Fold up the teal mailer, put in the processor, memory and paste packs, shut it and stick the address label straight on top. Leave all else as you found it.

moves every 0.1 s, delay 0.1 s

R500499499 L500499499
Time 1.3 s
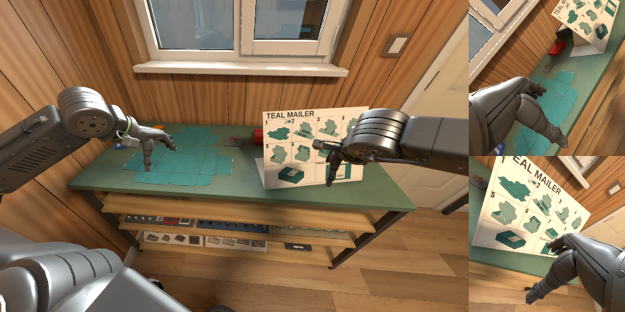C541 R565576330500600500543500590081t513490603i518589604m503590605r489590602l476588586e606518252 L446572338500600500457500410081t513510603i518411604m503410605r489410602l476412586e380557276 E526540

R500498499 L500498499
R500494499e500495500 L500494499e500494501
R500488498e500489500 L501488498e500488501
R501481498e500482500 L501481498e500481501
R501475498e500477500 L501474498e500476502
R501469499e500473500 L500468499e501473503
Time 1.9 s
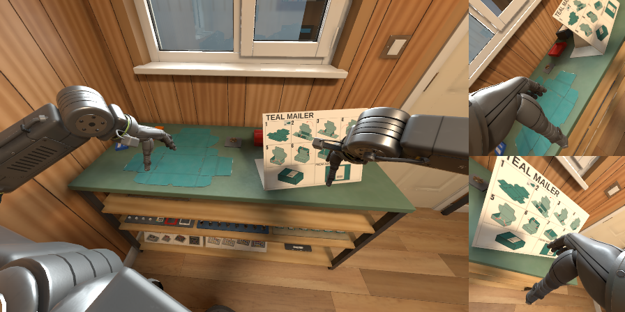C541 R565576330500600500543500590081t513490603i518589604m503590605r489590602l476588586e606518252 L446571338500600500457500410081t513510603i518411604m503410605r489410602l476412586e380557276 E526540

R500466499e500470500 L500466499e501470503
R500466499e500469500 L500466499e501469502
R500468499e500469500 L501468498e500469501
R501470498e500470500 L501469498e500470501
R501470498e500471500 L501470498e500470501
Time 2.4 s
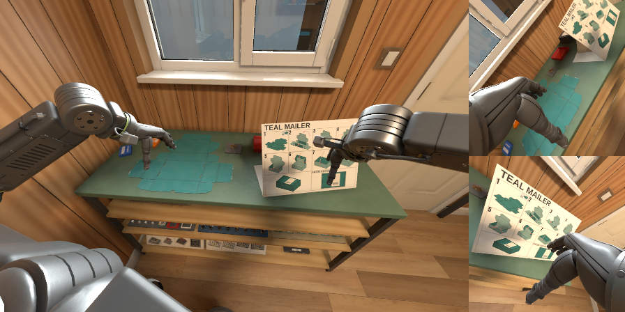C541 R565575330500600500543500591081t513490603i518589604m503590605r489590602l476588586e606517252 L446570338500600500457500410081t513510603i518411604m503410605r489410602l476412586e381556277 E526540

R501471498e500472500 L500471499e500471500
R500471499e500472501 L500471499e500471501
R500470499e500471501 L500470499e500471501
R500470499e500471501 L501469498e500470501
R501470498e500471500 L501469498e500470501
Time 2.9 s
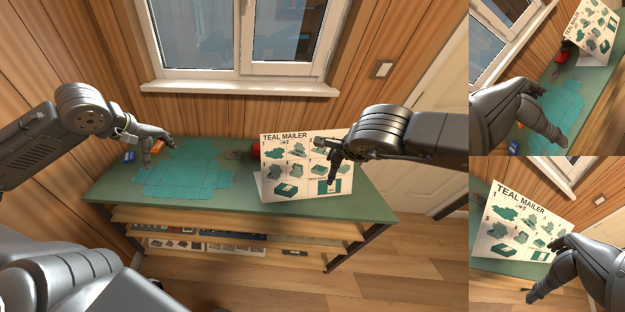C541 R565575330500600500543500591081t513490603i518589604m503590605r489590602l476588586e606518252 L446570338500600500457500410081t513510603i518411604m503410605r489410602l476412586e380557277 E526540

R501472498e500472500 L501471498e500471501
R501472498e500473500 L500472499e500472501
R500473499e500473501 L500473499e500473501
R500472499e500473501 L500472499e500472500
R500471499e500472501 L501471498e500471501
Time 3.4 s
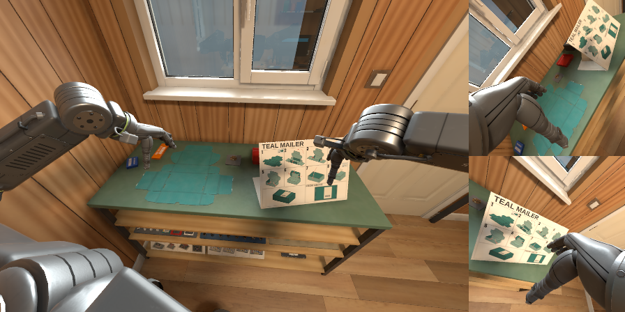C541 R565574330500600500543500591081t513490603i518589604m503590605r489590602l476588586e606518252 L446570338500600500457500410081t513510603i518411604m503410605r489410602l476412586e380557277 E526540

R501471498e500472500 L501471498e500471500
R501471498e500472500 L501471498e500472501
R501474498e500473501 L500473498e500473500
R500478499e500475502 L500478499e499473498
R500485499e500482502 L500484499e500479497
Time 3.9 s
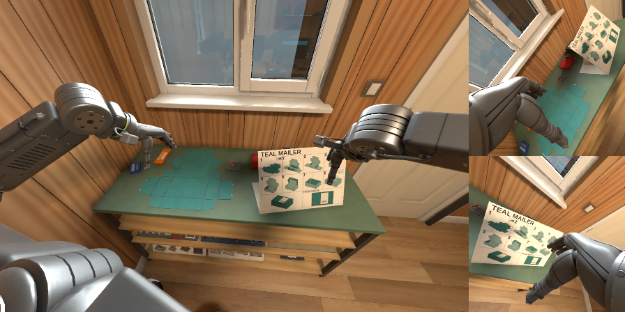C541 R565575330500600500543500590081t513490603i518589604m503590605r489590602l476588586e606518252 L446570338500600500457500410081t513510603i518411604m503410605r489410602l476412586e380557277 E526540

hold
hold
hold
hold
hold
L500499499
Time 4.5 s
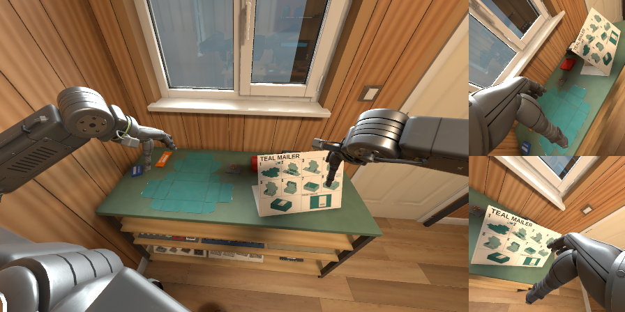C541 R565576330500600500543500591081t513490603i518589604m503590605r489590602l476588586e606518252 L446572338500600500457500410081t513510603i518411604m503410605r489410602l476412586e380557276 E526540

L496502501501499500500
L490508505502497499500e500511494
L483516510504494499500e500519489
L478525514505493498500e500527483
L475535517506492498500e503536481
L476545518506492497500e507545480
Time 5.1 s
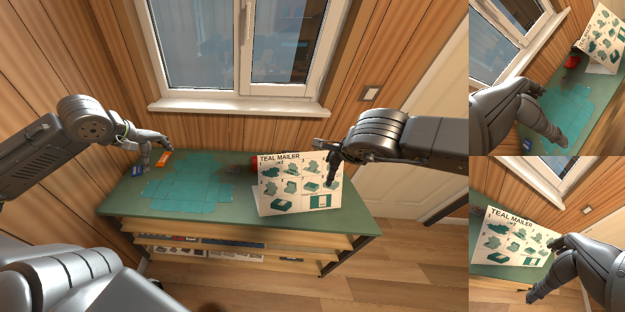C541 R565576330500600500543500591081t513490603i518589604m503590605r489590602l476588586e606518252 L442576341501600503462503408081t513510603i518411604m503410605r489410602l476412586e380562273 E526540

R501499498 L482556518506493497500e513555481
L494565517506495496500e520563483
L511571515506498496500e529569488
L532572514507503495500e537571493
L554568512508507495500e546570500
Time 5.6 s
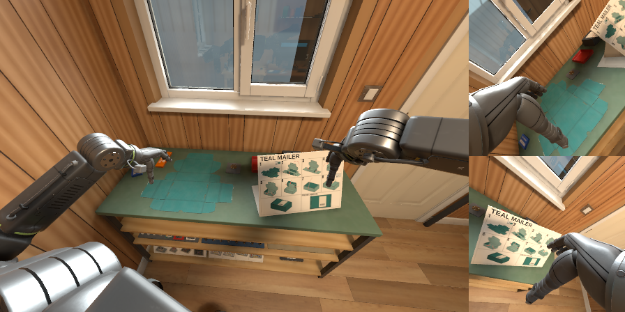C541 R565576330500600500543500591081t513490603i518589604m503590605r489590602l476588586e606518252 L436598349506599510470511405081t513510603i518411604m503410605r489410602l476412586e385583265 E526540

L574560510510511495500e552566505
L588547507511514495500e556559510
L596533503512516495500e557550514
L595519500513516496500e554540515
L587508497512515496500e548531514
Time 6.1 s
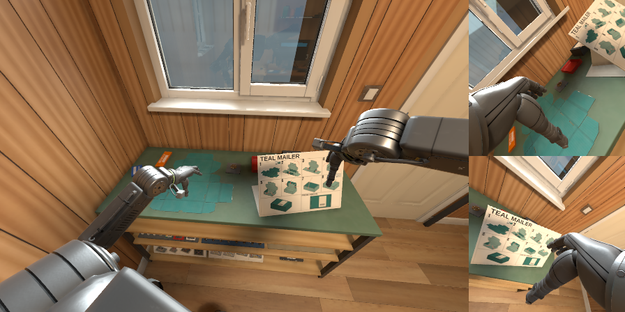C541 R565576330500600500543500590081t513490603i518589604m503590605r489590602l476588586e606518252 L462621354514597520459524412081t513510603i518411604m503410605r489410602l476412586e404608267 E526540

L572501495511513497500
L551498495508510497500
L530497496
hold
hold
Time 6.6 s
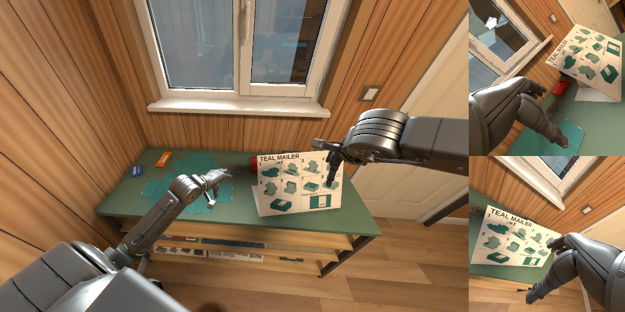C541 R565576329500600500543500591081t513490603i518589604m503590605r489590602l476588586e605518252 L488623354521593530447536424081t513510603i518411604m503410605r489410602l476412586e418616272 E526540

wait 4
L500499498
hold
hold
L500499498
hold
hold
hold
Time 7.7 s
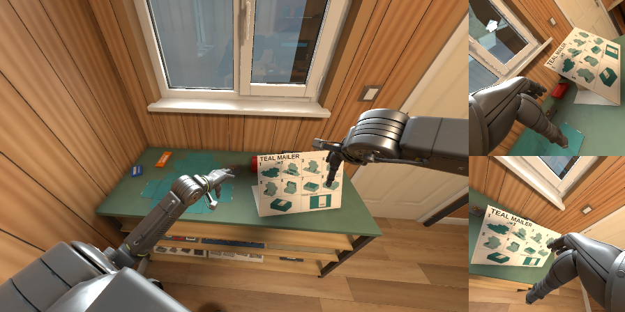C541 R565576330500600500543500591081t513490603i518589604m503590605r489590602l476588586e605518252 L490623353522593530446537424081t513510603i518411604m503410605r489410602l476412586e419617272 E526540

E488506
E462520
E432536
E413546
E414546
E437533
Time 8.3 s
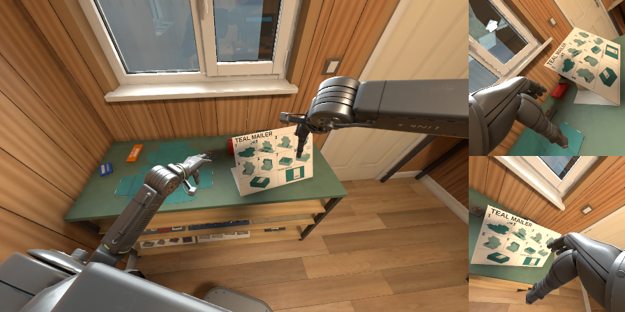C548 R541574344500600500521500598081t513490603i518589604m503590605r489590602l476588586e598516277 L462620350514593534465537414081t513510603i518411604m503410605r489410602l476412586e411614254 E513547

hold
hold
hold
hold
hold
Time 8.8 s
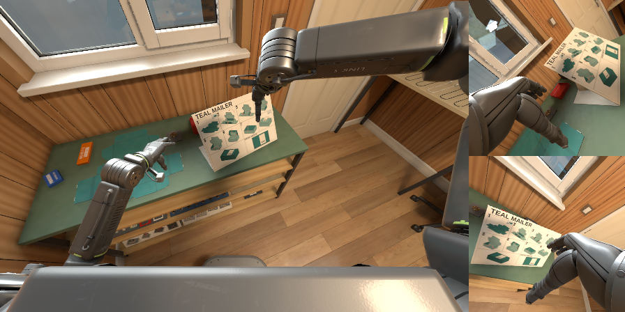C554 R515572352500600500499500600081t513490603i518589604m503590605r489590602l476588586e585514300 L437618341507593537484537409081t513510603i518411604m503410605r489410602l476412586e408612237 E500554

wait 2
B502503504
B507511514
B514522526
B520532538
B525541549
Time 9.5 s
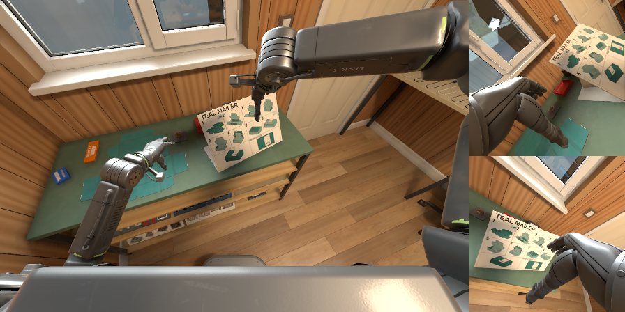C554 R515572353499600500499500600081t513490603i518589604m503590605r489590602l476588586e582514301 L436618342506593537484537409081t513510603i518411604m503410605r489410602l476412586e406612238 E500554

B529548557
B532552562
B533555566
B533556567
B532554565
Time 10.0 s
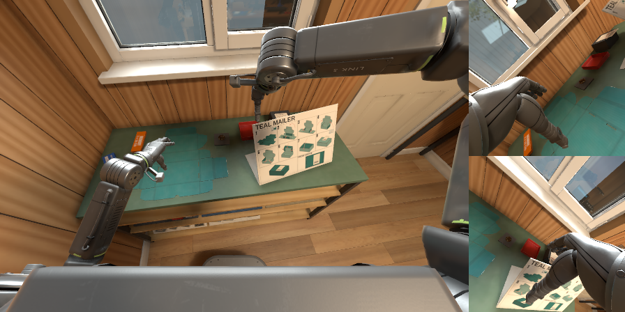C555 R515572352500600500499500600081t513490603i518589604m503590605r489590602l476588586e585514299 L437618341507593536484537408081t513510603i518411604m503410605r489410602l476412586e408612236 E500554

L499499498 B530550560
B526545553
B522537544
B517528533
B511517521
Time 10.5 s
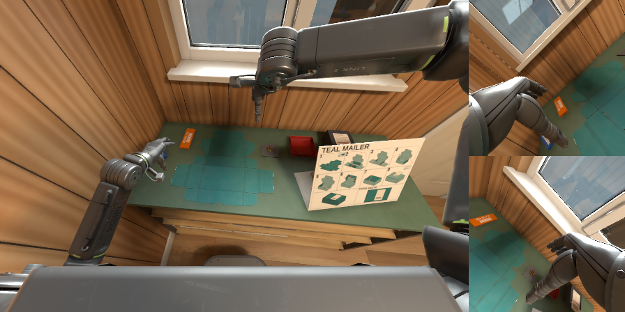C555 R516572351501600500499500600081t513490603i518589604m503590605r489590602l476588586e585514300 L438619340507593536484537408081t513510603i518411604m503410605r489410602l476412586e409612235 E500554

B505507509
hold
hold
hold
hold
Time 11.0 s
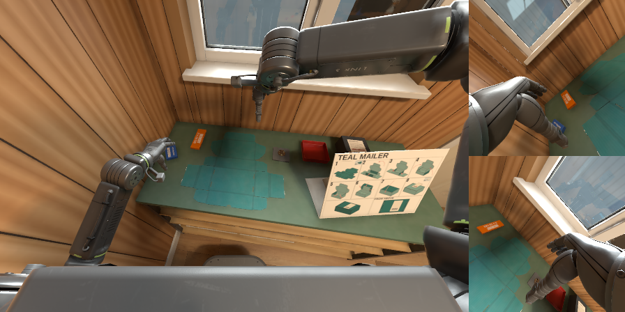C554 R516572352500600500499500600081t513490603i518589604m503590605r489590602l476588586e585514300 L437618341507593537484537409081t513510603i518411604m503410605r489410602l476412586e408612237 E500554

hold
hold
hold
hold
R500500498500500501500
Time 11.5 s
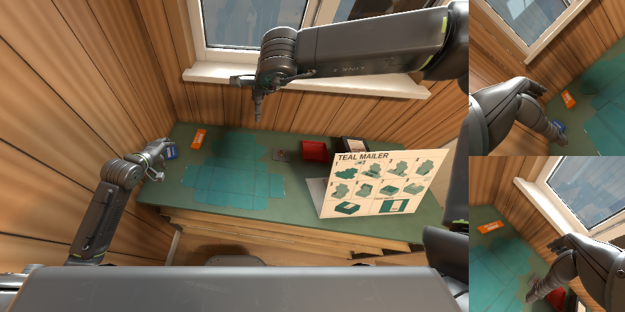C554 R515572352500600500499500600081t513490603i518589604m503590605r489590602l476588586e585514300 L437618341507593537484537409081t513510603i518411604m503410605r489410602l476412586e408612237 E500554

R495503497498501503500
R487507493494502508500
R477512486489503515500
R466516479484506523500e500525511
R455517473477509531500e502535513
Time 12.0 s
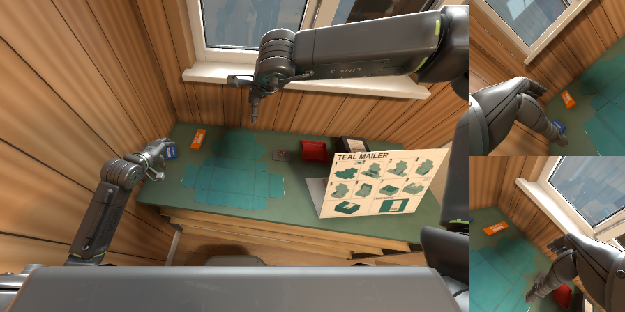C554 R510575349490599493501507600081t513490603i518589604m503590605r489590602l476588586e585518302 L437618341507593537484537408081t513510603i518411604m503410605r489410602l476412586e408612237 E500554

R446515467470513538500e500544515
R440509463463517544500e501552514
R437500462455521549500e502561512
R439488465447526553500e501567509
R445475473438530555500e504573503
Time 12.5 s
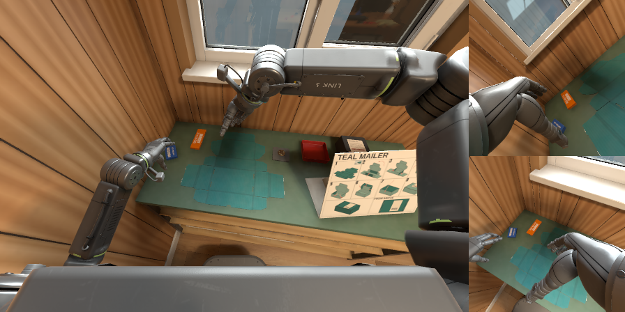C554 R486578335438568461504553585081t513490603i518589604m503590605r489590602l476588586e585537307 L437618341507593537484537408081t513510603i518411604m503410605r489410602l476412586e408612237 E500554

R457464486429534556500e502581497
R473457503421536557500e503585489
R488456517413537560500e504589479
R504462529407538563500e503590470
R523476539402538564500e502589460
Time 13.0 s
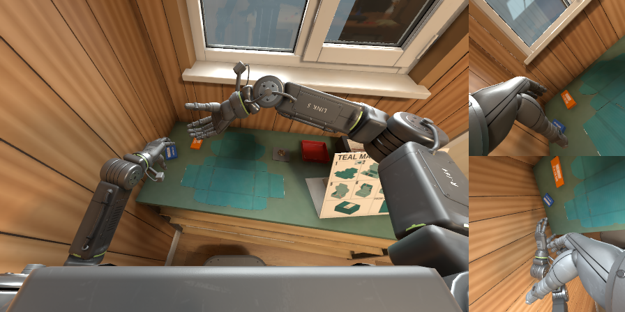C554 R470562332406477476472595517081t513490603i518589604m503590605r489590602l476588586e585562305 L437618341507593537484537409081t513510603i518411604m503410605r489410602l476412586e408612237 E500554

R543498549399537565500
R562526553397536566500
R576556550398536565500e499575434
R584584538402536564500e499567428
R587604520407537562500e499557425
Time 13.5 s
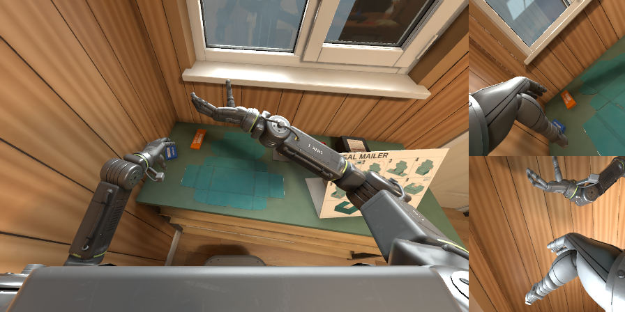C554 R487561354463456582408509463081t513490603i518589604m503590605r489590602l476588586e587593288 L437618341507593537484537408081t513510603i518411604m503410605r489410602l476412586e408612237 E500554

R585616499414539559500e498547424
R579620478421540554500e498536425
R570616460429540547500e498527429
R560606447437539540500e499519435
R551592440445537533500e499513442
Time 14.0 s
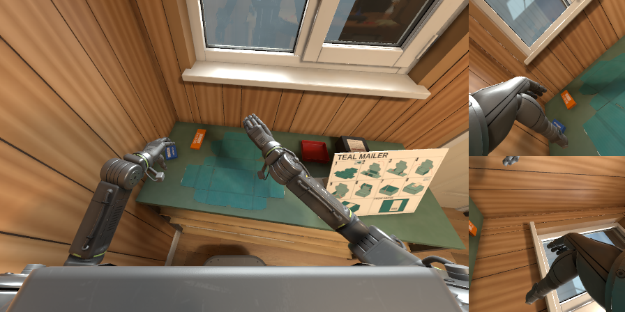C554 R523611353506565576441441555081t513490603i518589604m503590605r489590602l476588586e587612254 L437618341507593537484537409081t513510603i518411604m503410605r489410602l476412586e408612237 E500554

R541576439454534526500e499508450
R533560443462529520500e499505459
R524544452470524514500e499502468
R517530464479517509500e499501478
R510517477487510505500
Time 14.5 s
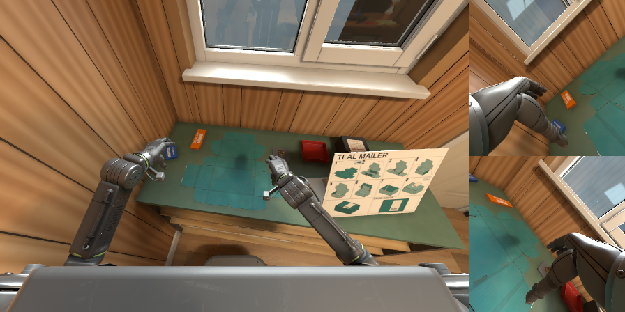C554 R537638333501595530485470594081t513490603i518589604m503590605r489590602l476588586e588614240 L437618341507593537484537409081t513510603i518411604m503410605r489410602l476412586e408612237 E500554

hold
hold
hold
hold
hold
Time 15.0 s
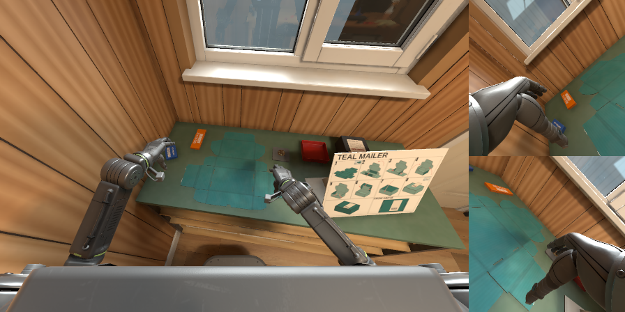C554 R539642327499598519495481598081t513490603i518589604m503590605r489590602l476588586e588614236 L437618341507593537484537409081t513510603i518411604m503410605r489410602l476412586e408612237 E500554

hold
hold
R500499498
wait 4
R500510499t500505501i500495501m500494500r500494500l500496502 L505511507495501501500t500495501i500505501m500506500r500506500l500504502
R501520499t500511501i500489501m500489500r500489500l500492504 L510525516490502502500t500489501i500511501m500511500r500511500l500508504
R501531499t500511501i500487501m500488500r500488500l500492504 L516539526485504504500t500489501i500513501m500512500r500512500l500508504
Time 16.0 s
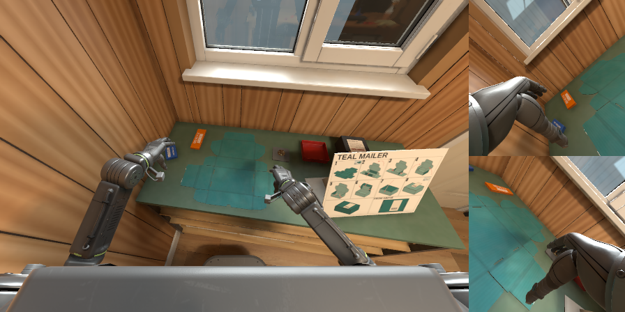C554 R539643326499598519495481598081t513491604i518587605m503588605r490588602l476587586e588614236 L437619342507593536484536408081t513509604i518413605m503412605r490412602l476413586e408612238 E500554

R501535500t500512500i500489500m500488500r500488500l500494503 L520549532481505505500t500488500i500511500m500512500r500512500l500506503
R500534499t500511500i500489500m500488500r500488500l501492502 L522555535479506506500t500489500i500511500m500512500r500512500l501508502
R500529499500501499500t500511500i500490500m500489500r500490500l501489502 L523558536478506506500t500489500i500510500m500511500r500510500l501511502
R500519498t500509500i500496500m500498500r500495500 L523557536478506506500t500491500i500504500m500502500
Rt500501500i500499500m500499500l500499500 L523555535479505506500t500499500i500501500m500501500r500501500l500501500
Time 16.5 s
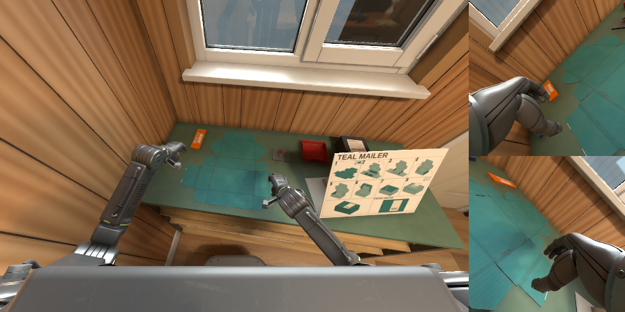C554 R539656326499598519495481598044t513511605i518567606m503567605r490568602l477571592e584615233 L445641354502600508476508403044t513489605i518433606m503433605r490432602l477429592e416612261 E500554

Rt500501500i500498500m500499500r500498500l500498500 L520547530481505505500t500499500i500502500m500501500r500501500l500502500
Rt501513498i500491499m500494499 L517537524485504504500t501487498i500509499m500506499r500501500
Rt500501500i500499500m500498500r500499500l500499500 L511523514t500499500i500501500m500502500l500501500
Rl500499500 L506512507496501502500l500501500
hold
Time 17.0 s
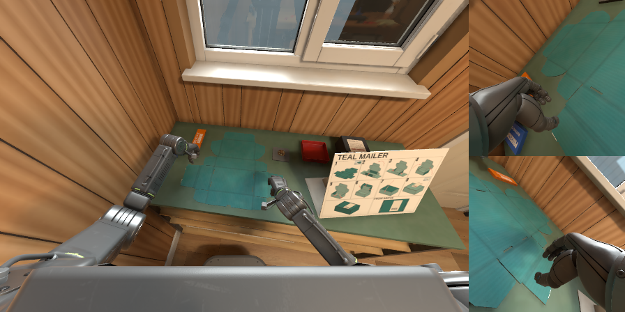C554 R539658326500598519496481598031t513519604i518561605m503564605r490566602l477568592e584616232 L451657364496599486471486405031t513481604i518439605m503436605r490434602l477432592e425608276 E500554

hold
L500500499500500500500
hold
R500501500 L500501499
R499509500 L501508498
R499518501 L501517497
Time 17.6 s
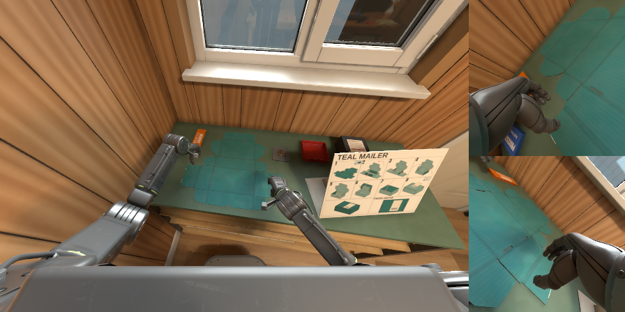C554 R539658326500598519496481598039t513513605i518565606m503565605r490566602l477567592e584616233 L452658364495599485471484406039t513487605i518435606m503435605r490434602l477433592e427608277 E500554

R499525501 L501525497
R499528501 L501528497
R499526500 L501526498
R499522499 L501522498
R499517500 L501518497
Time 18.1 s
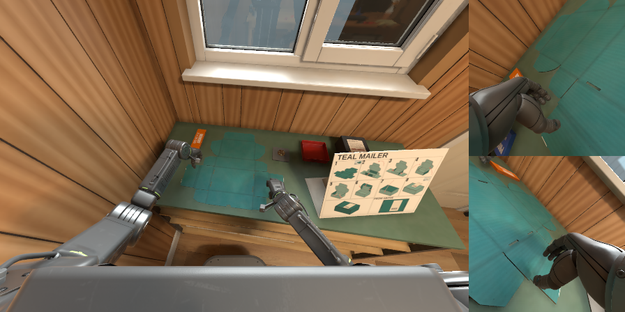C554 R539667327500598519496481598039t513513605i518565606m503565605r490566602l477567592e581617233 L452667364495599485471484406039t513487605i518435606m503435605r490434602l477433592e429609277 E500554

R498513501 L502513496
R496508504 L504508494
R494505506 L506504492
R495505506t501501500 L506504492
Rt503502500 L504504494
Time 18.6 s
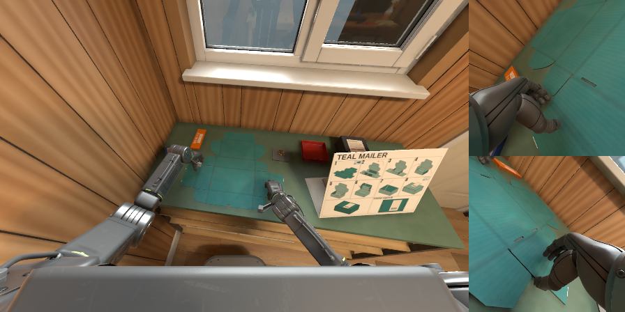C554 R537671329500598518495482598042t509511604i518565606m503565605r490566602l477567592e578618236 L453671363496599486471485405040t513487605i517434605m503435605r490434602l477433592e430610277 E500554

R500505501501499500500t506505501 L503503491499499500500i501501500
R503505497501498501500 L503503486499498500500
R506505493501497501500t508508501 L503503479498497500500
R508505490501496501500t508508500 L503503475498496500500
R509505488501495500500t507506500 L504503471498495500500i501503500
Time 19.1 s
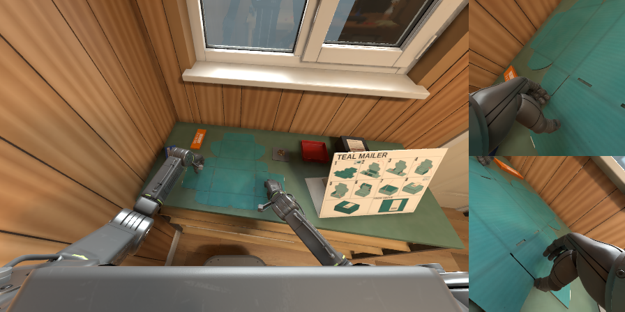C554 R538671328499598518494482598041t510512605i518565606m503565605r490566602l477567592e580618235 L454671360496599486473486405040t513487605i517433605m503435605r490434602l477433592e430612273 E500554

R510504487501494500500 L505504468498495500500
R510504486501494500500 L505504467498495501500i502505500
R510503486501495500500t502497501e519490493 L505504467498495501500i502506500
R509503487501495500500t501494501e516491494 L505504470498496500500i502507500
R507503489t500491501e513493495 L505504474498496500500
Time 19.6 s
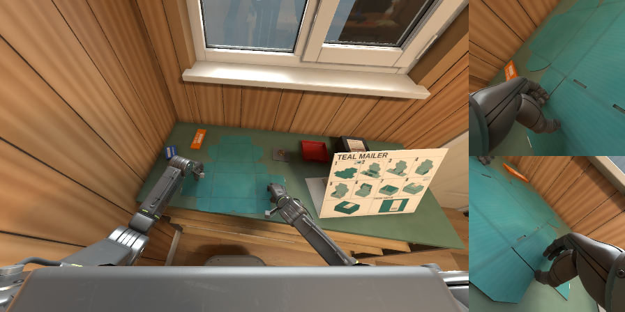C554 R541671324498598518486481597031t515522604i518565606m503565605r490566602l477567592e586614232 L456671349497599486480486403041t513487605i517432605m503435605r490434602l477433592e428616262 E500554

R504503492500497500500t500490501e508495496 L504504482i502506500
R503502495t500489501 Li502506500
R503500495t500488501 L499502496
R505496494t500487501 L497498500
R505486494t499487501 L496487502
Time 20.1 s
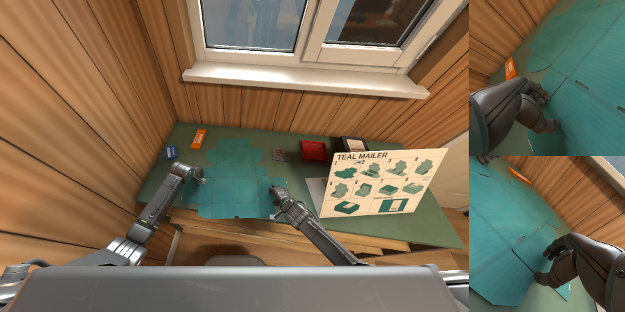C554 R543671321497598518483481597034t514519604i518565606m503565605r490566602l477567592e590612231 L457671343498599486484486402038t513487605i518437605m503435605r490434602l477433592e427618257 E500554

R504475495t499489501 L496475502
R502463496t499500500 L497462501i500499500
R500459497t499506500 L498458500i499497500
R500468498 L499468499i499496500
Rt499504500
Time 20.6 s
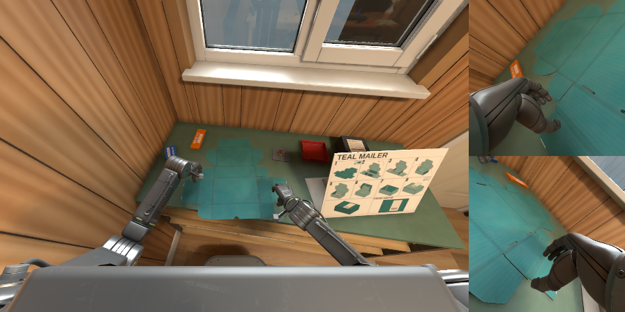C554 R544660319497598519483481597042t513510605i518565606m503565605r490566602l477567592e596608230 L455660343498599485483485403038t513487605i519437605m503435605r490434602l477433592e424616258 E500554

L500493499
hold
hold
hold
R488497505499493499500 L497495505502496498500
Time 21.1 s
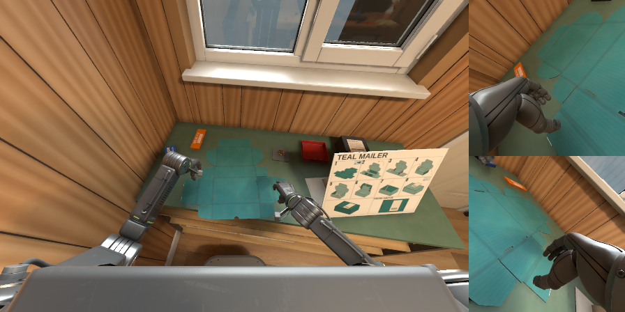C554 R545657319497598518483481597040t512513605i518565606m503565605r490566602l477567592e596608230 L455657343498599484483484403039t513487605i518435605m503435605r490434602l477433592e424616258 E500554

R476496510497486498500 L495493511503492496500
R466495515495480497500 L493500514504490495500
R463494517493477497500 L492510512504491495500
R461494517493475497500 L492517508503494497500
R460493517493475497500 L493520503
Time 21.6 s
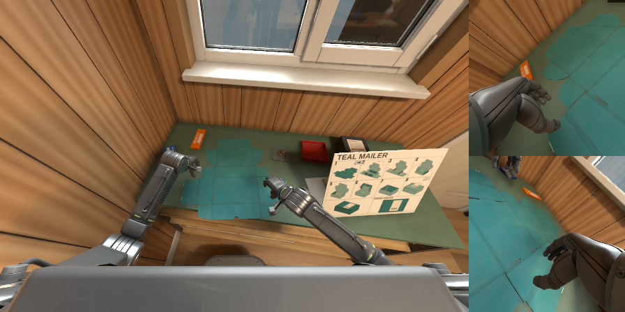C554 R534656324497599513463487592040t512513605i518565606m503565605r490566602l477567592e597608240 L454658347504599488492488401039t513487605i518435605m503435605r490434602l477433592e425616259 E500554

R460494517493475497500 L496515500
R459496517493475496500
R457506516492477496500
R456517514492480495500
R461529509492486495500
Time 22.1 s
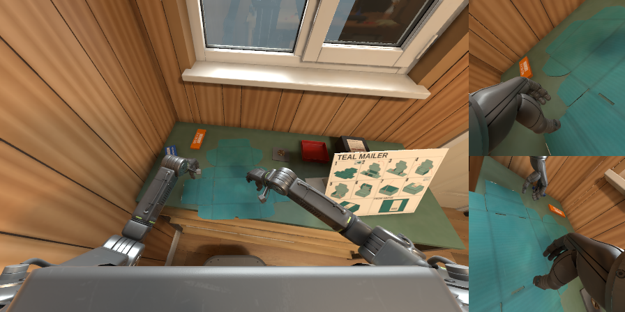C554 R518656330500600502434499575040t512513605i518565606m503565605r490566602l477567592e591607261 L452663348505599489494489401039t513487605i518435605m503435605r490434602l477433592e426617258 E500554

R468536505493492495500
R479535501495496496500
R487529500 L500499499
R494522499
R497518499500500499500
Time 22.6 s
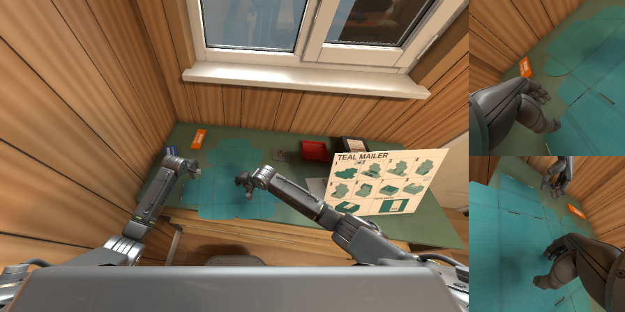C554 R508669332506600494427508568040t512513605i518565606m503565605r490566602l477567592e579610270 L453663348505599489494490401039t513487605i518435605m503435605r490434602l477433592e426617258 E500554

R499515499
R500513498
R501513498
R502513497
Ri501504501
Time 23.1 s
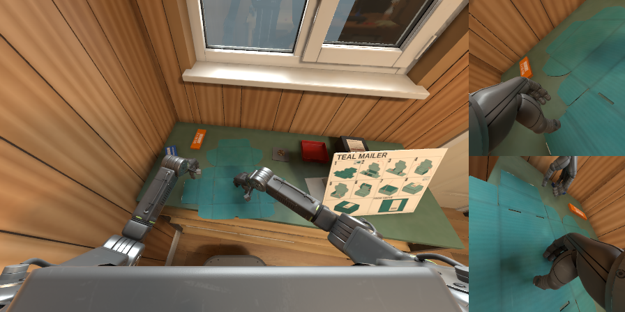C554 R507672333505600496427506568037t512513605i517562604m503563604r490566602l477567592e576611271 L452663349505599489494490401039t513487605i518435605m503435605r490434602l477433592e426617259 E500554

Ri501505501m500503501
Ri501506502m500504502
Ri501507502
Rm500505502
Ri501508502
Ri501508502m500506502 L500500501
Ri501509502 L499501502
Rm500506502
Ri501510502m500506502
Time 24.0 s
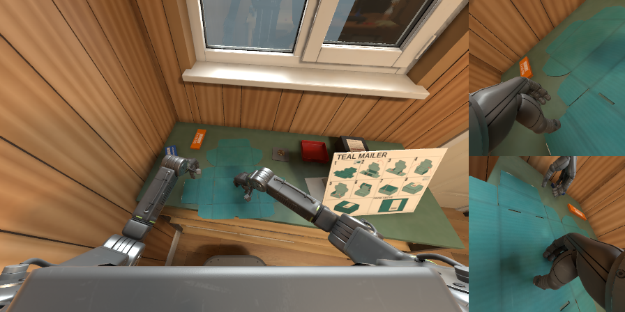C554 R507671333504600496427506569038t512513605i517563605m504564605r490566602l477567592e577611271 L452663349505599489494490401039t513487605i518435605m503435605r490434602l477433592e426617260 E500554

Rm500506502
Ri501511502m500507502
hold
Ri501511501
Ri501512501 L500505501
L501512500
Ri502513500m499506501 L501518500
L501520500
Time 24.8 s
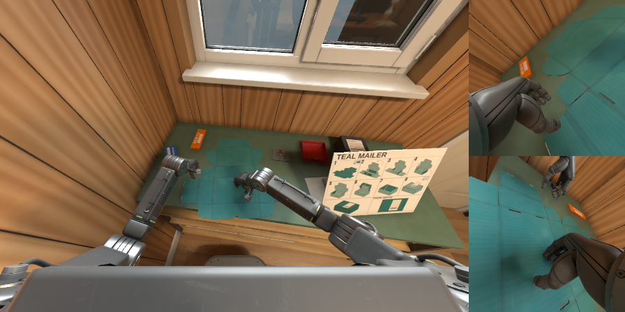C554 R507671333504600496427505569038t512513605i517563606m504565605r490566602l477567592e577611271 L452665349505599489494490401039t513487605i518435605m503435605r490434602l477433592e427617260 E500554

Ri502513500 L501519500
Ri502513501 L502517500
L506513501
Ri502514501 L510508501
Rm499505502 L511504501
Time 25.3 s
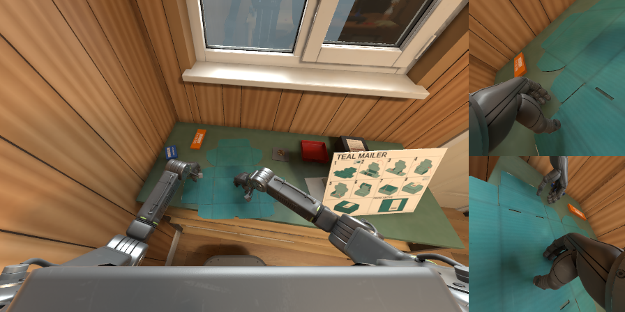C554 R507671333504600496427506569039t512513605i517564605m503566605r490566602l477567592e577611271 L453671349505599489494490401039t513487605i518435605m503435605r490434602l477433592e428617259 E500554

L510502501
Ri502515501
L505499501
L504496501
L504493501
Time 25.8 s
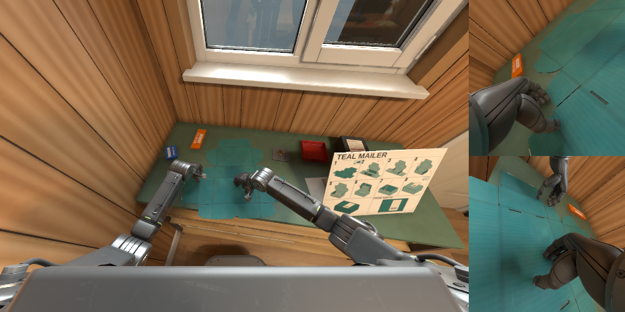C554 R508671333504600496427506569039t512513605i517563605m503565605r490566602l477567592e577611271 L456671349504599490494490401039t513487605i516435605m503435605r490434602l477433592e430618260 E500554

Ri503516500 L504490501
Ri503517500 L506487501
L507485501i502499501
Ri503517500 L510483501
Ri503518500 L505487501i503498501
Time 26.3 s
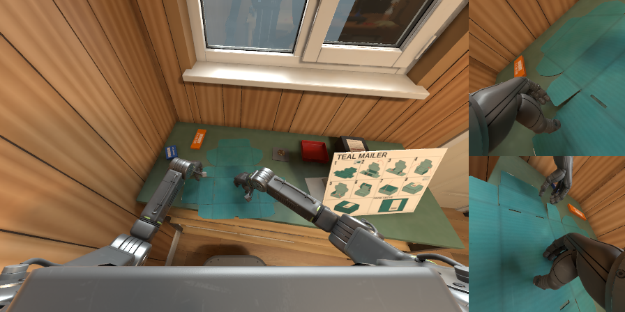C554 R508671333504600496427506569039t512513605i517563605m503565605r490566602l477567592e577611271 L457667349504599490495490401039t513487605i516436605m503435605r490434602l477433592e430618260 E500554

L494495501i503498500
L486507500
Ri503518500m499504502 L485520501i503498500
L490524501i500500499
Ri503518500 L500519501i499501500
